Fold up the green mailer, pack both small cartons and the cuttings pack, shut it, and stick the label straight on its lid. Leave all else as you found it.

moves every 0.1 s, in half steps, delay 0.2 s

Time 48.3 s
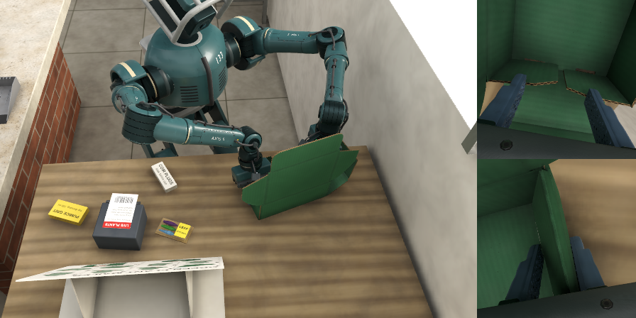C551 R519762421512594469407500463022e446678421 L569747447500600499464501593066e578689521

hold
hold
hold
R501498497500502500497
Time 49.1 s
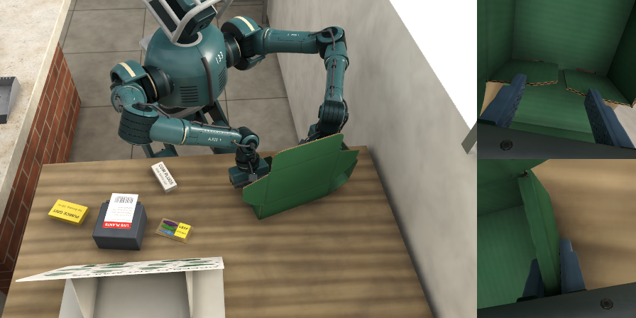C551 R517762420512594469407499462009e445678420 L569747447500600499464501593065e578688521

R503508496
R502520499
R502534499
R502550499
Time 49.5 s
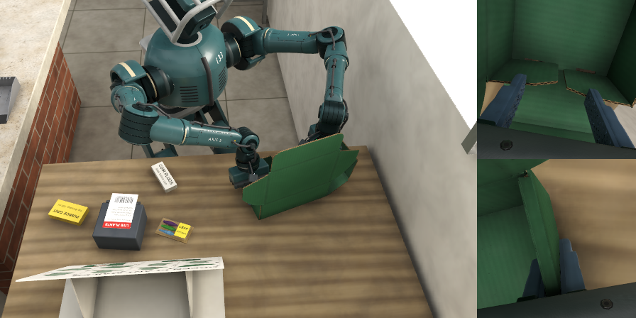C551 R517763420513594469407500462009e445678420 L569747447500600499464501593065e578688521

R502552499
R500550500
hold
hold
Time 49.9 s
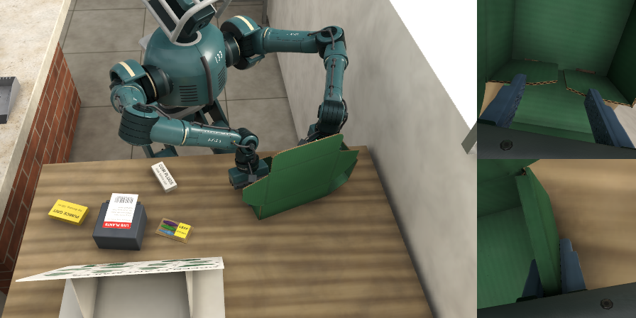C551 R517764420513594467407500463010e446679420 L569746447501600499464501593065e578689521

R502544499503500501505
hold
hold
R502542499500502500500
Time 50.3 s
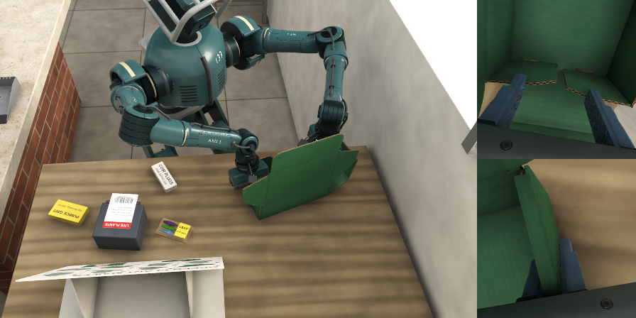C551 R517764420513594468407500462010e446680420 L569746447501600499464501593065e578689521

hold
hold
R502522499e505502502 L504498503503494501500
R497504499e497492504 L505474504503488501492
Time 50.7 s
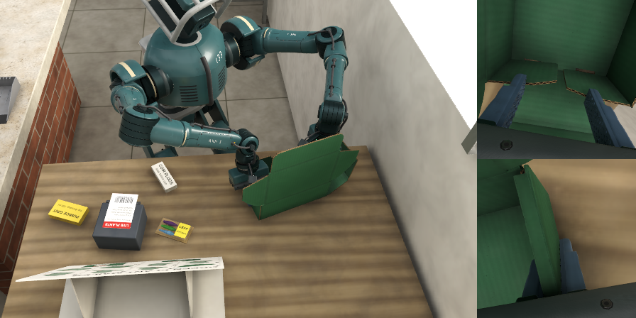C551 R517764420513594468407500463010e446680420 L569746447501600499464501593065e578689521

R478500498e480490497 L490460503498478501500
R456498494e462490493 L471458504498468501485
R440500493e447490489 L459470503500460500500
R434500494 L454480504502454499490
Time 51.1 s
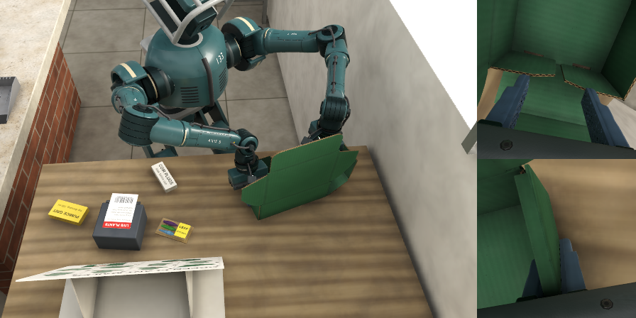C551 R514764420513594468407500463010e441678419 L567741448500600500452500588053e577685522

R431500493e426512480 L455482505502450499500
R431500493e422522480 L456482507500450500490
R438500494e429524485 L463484506500450500500
R450502495e439526487 L472484508500450500490
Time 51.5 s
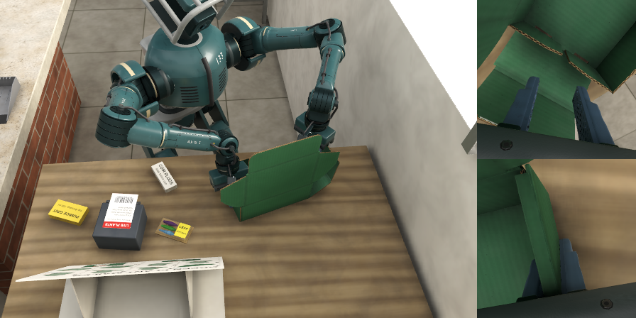C551 R499764418513594468407500463009e425680416 L558735449500600500425500566034e574680522

R471508497e466522491 L496484509500452500500
R491514500 L517484511500452500490
R498524501 L527484513500450500500e500486518
R500532500 L523484510500454500500e498484517
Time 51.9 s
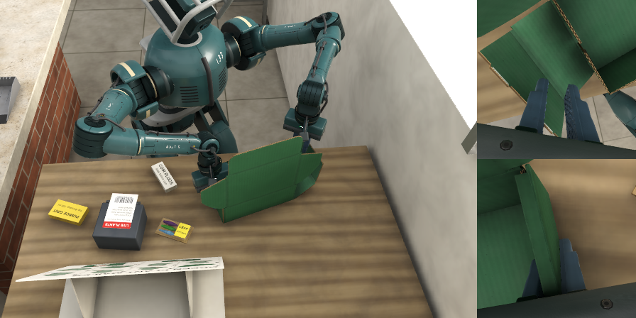C551 R490764418512594469407500463009e417684414 L554731451500600500406500533016e573676524

L513490504500472500500
R498534501
hold
hold
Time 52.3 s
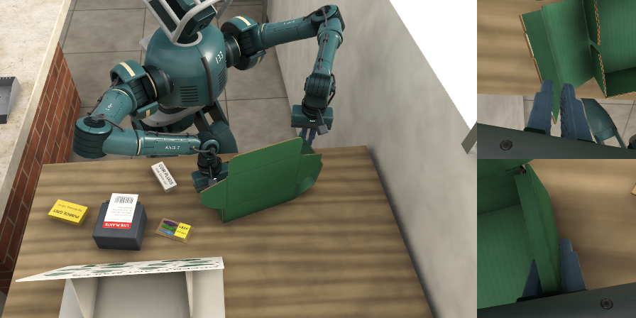C551 R490764418512594469407500463009e417684414 L557728453500600499400500507010e573673526

hold
hold
L503504496
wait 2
L502502495
hold
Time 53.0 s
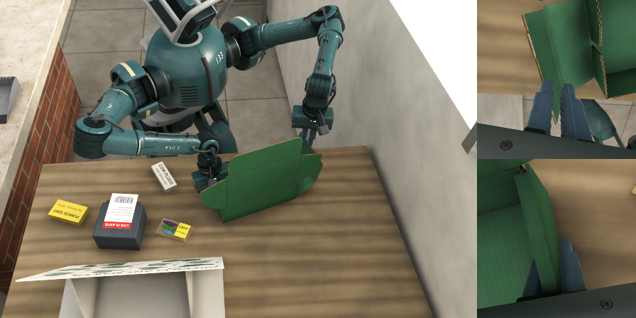C551 R490764418512594469407500463009e417684414 L558729453500600500400500507010e573674526

R498532501 L506504499502496504500
R498522501 L538522507499482516500
R498514501 L569540516495464530500
R500512500 L577552523494448539500
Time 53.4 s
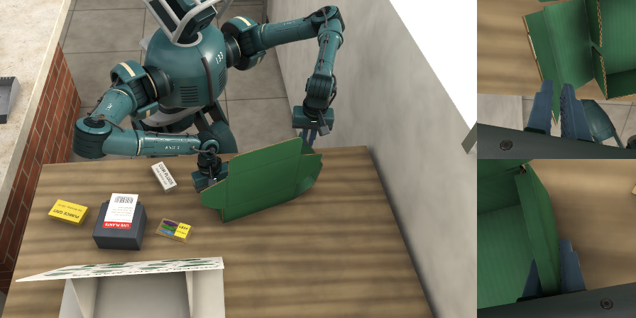C551 R490764418512594469407500463009e417684414 L559729453498600500400498504010e575676528

L563556521493442542500e542554559
L527566508495458530500
L490572494498480514500
L463558485
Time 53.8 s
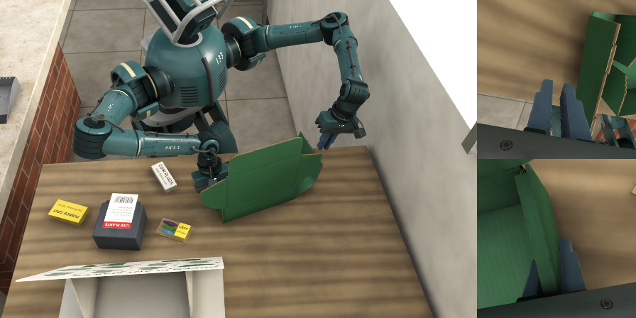C551 R490764418512594469407500463009e417684414 L574741458471595489410469468010e584688538

L454534481500500500506
L458496479503500492500
L465464480507500483514e475454470
L467452479509500475500
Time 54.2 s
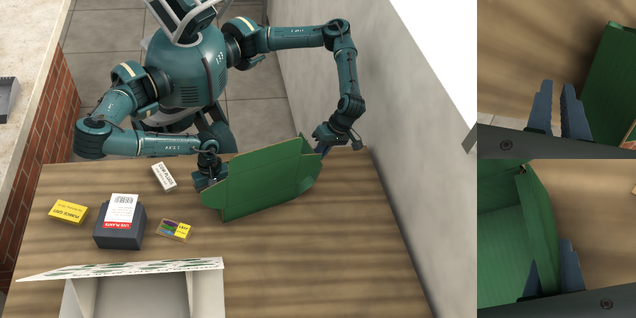C551 R490764418512594469407500463009e417684414 L566751454469594488413467464016e584690534

L466456477512500471515
L465462476512500471500
L458470472511500474516
L450480470509500482500
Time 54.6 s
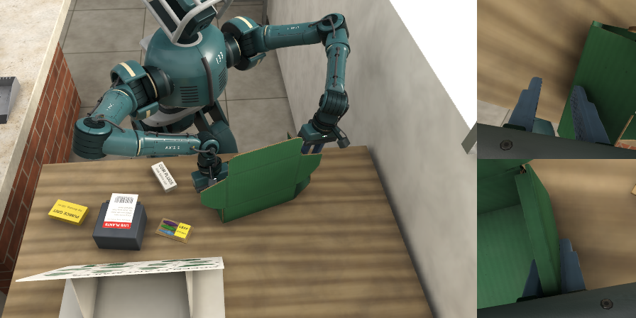C551 R490764418512594469407500463009e417684414 L558741450488599495408487462040e575678524

L448492469503500489518
L454506472e469492467
L463520477496500497506e479496477
L474538480484500495500e495498494
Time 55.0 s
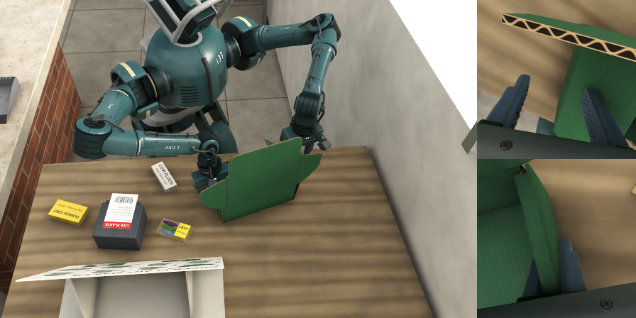C551 R490764418512594469407500463009e417684414 L548738443500600500408500462066e566674514

L480554483472500490489e506500508
L492558489468500487500e510498515
L503558492468500487483
L506554495475500491500
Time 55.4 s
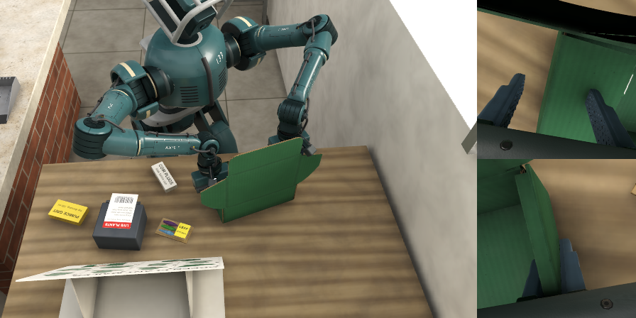C551 R490764418512594469407500463009e417684414 L542746439507599485408500462059e566674515

L506548499484502495494
L504548500492500497500
L502546499
L503534501
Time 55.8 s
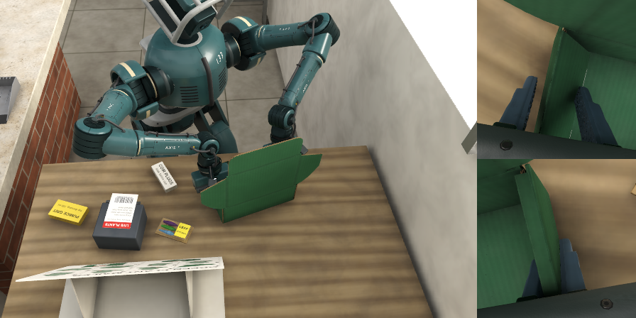C551 R490764418512594469407500463009e417684414 L543757438512594468407499462043e568675515

L506514503502500499466
L511502503
R497512499 L515500503501500497500
L518498504
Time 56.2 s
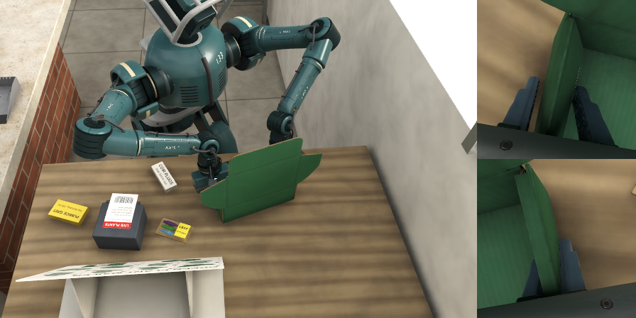C551 R490764418512594469407500463009e417684414 L542762438512594468407499462030e568677514

L513496502e502492508
L507496501500500500496
hold
hold
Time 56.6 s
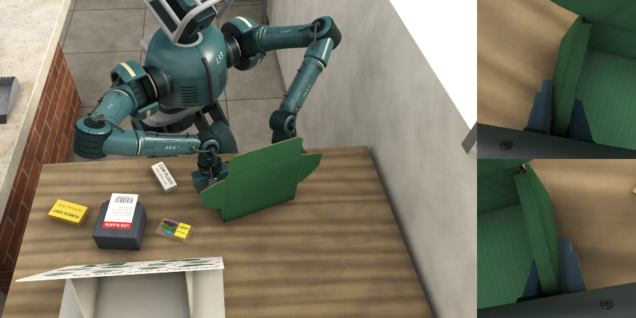C551 R490764418513594469407501463009e417684414 L545762439512594468407499462010e569676516

hold
hold
L506496499500500500500
hold
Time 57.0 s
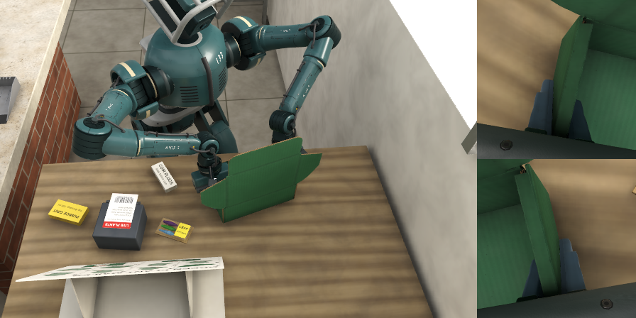C551 R490764418513594469407500463009e417684414 L545762439513594468407500462009e568676515

L504498500
L504508500
L504520500
L504532500e511526494
